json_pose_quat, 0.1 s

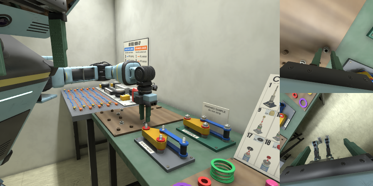R 398 -168 311, 0 0 -100, 0 -100 0, 110. L 509 359 31, 0 0 -100, 72 -70 0, 30. Base. Camera 558 -380 317, -9 97 -22, 100 9 -1
{"right": {"position": [0.398, -0.168, 0.311], "rotation": [0.001, -1.000, 0.001, 0.000], "gripper": 0.110}, "left": {"position": [0.509, 0.359, 0.031], "rotation": [0.001, 0.921, 0.390, 0.000], "gripper": 0.030}, "base": [0.000, 0.000, 0.000]}

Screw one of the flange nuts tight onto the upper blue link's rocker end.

{"left": {"position": [0.509, 0.359, 0.020]}}
